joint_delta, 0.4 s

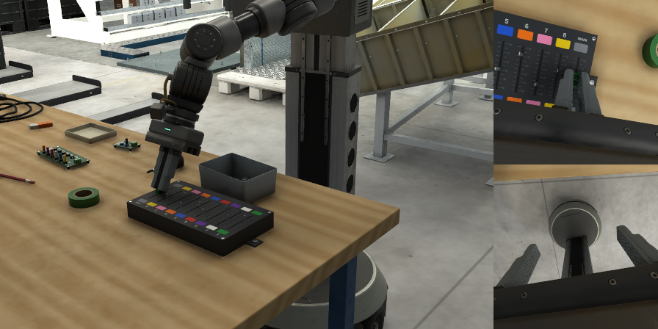R joints 137 16 -106 127 -60 34 -156, 375 -97 343, 0 0 -100, 0 -100 0, 110. L joints 82 -14 -128 20 -44 13 131, 775 41 51, 46 -8 -88, -18 -98 0, 9. Torso joints 743. Camera 1668 761 533, -80 -47 -36, -50 87 -2

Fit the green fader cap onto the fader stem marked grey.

R499499500499500500500500 L497493489484502513502513
